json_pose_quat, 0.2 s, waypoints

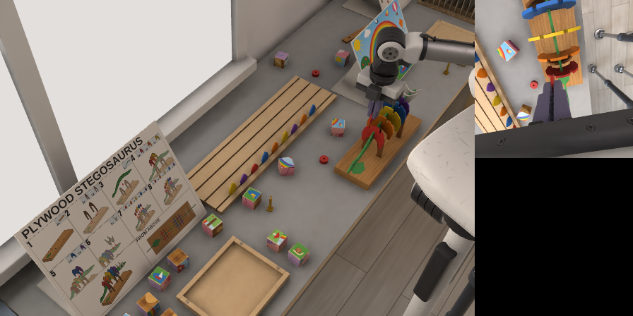R 546 -112 192, 0 0 -100, -96 -27 0, 3. Base. Camera -103 800 1232, 53 -38 -75, -59 -81 -1
{"arm": {"position": [0.546, -0.112, 0.192], "rotation": [0.003, -0.795, 0.606, 0.000], "gripper": 0.003}, "base": [0.000, 0.000, 0.000]}

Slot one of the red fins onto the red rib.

{"arm": {"position": [0.546, -0.112, 0.182], "gripper": 0.000}}
